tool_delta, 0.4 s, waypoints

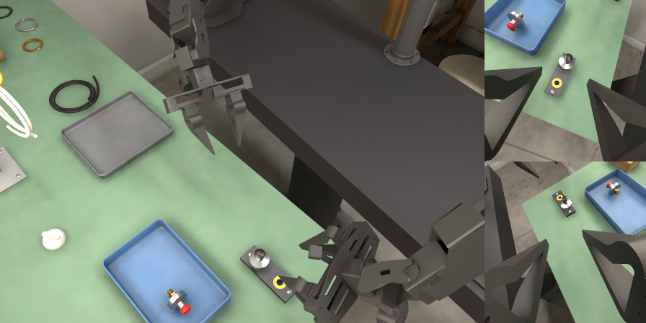R -28 558 458, 30 69 -66, -91 -1 -42, 46. L 88 604 257, -57 72 40, 56 -1 83, 60. Camera 706, 1 80 60, 100 -1 0

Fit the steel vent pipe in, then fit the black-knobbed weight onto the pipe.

R500500501500500500500 L501501487500500501500
